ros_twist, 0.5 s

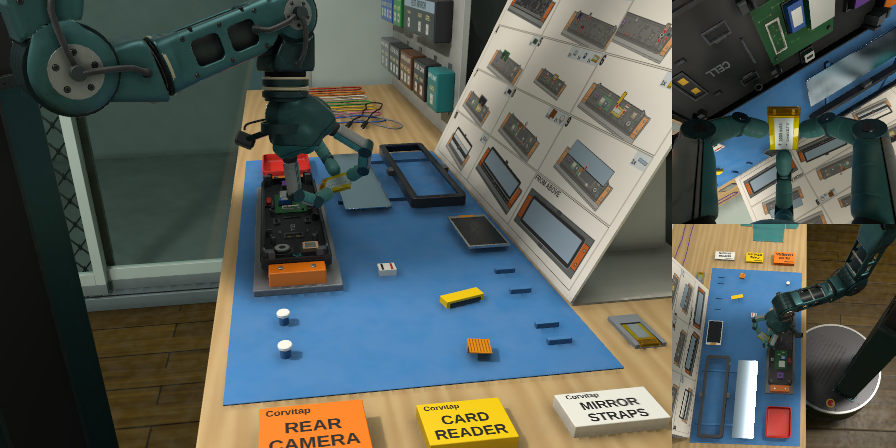R 281 297 79, 33 44 -83, 33 78 54, 36, tips 0 -28 137, 24 14 137, -20 12 135. Base. Camera 594 -423 370, -37 83 -41, 92 40 -2

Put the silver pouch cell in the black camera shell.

twist: {linear: {x: -0.038, y: -0.025, z: 0.000}, angular: {x: -0.41, y: -0.47, z: 1.03}}
gripper: {position: 0.021}
thumb: {thumb_x: 0.000, thumb_y: 0.000, thumb_z: 0.000}
index: {index_x: 0.000, index_y: 0.000, index_z: 0.000}
middle: {middle_x: 0.000, middle_y: 0.000, middle_z: 0.000}
cmd_vel: {linear: {x: 0.000, y: 0.000}, angular: {z: 0.000}}
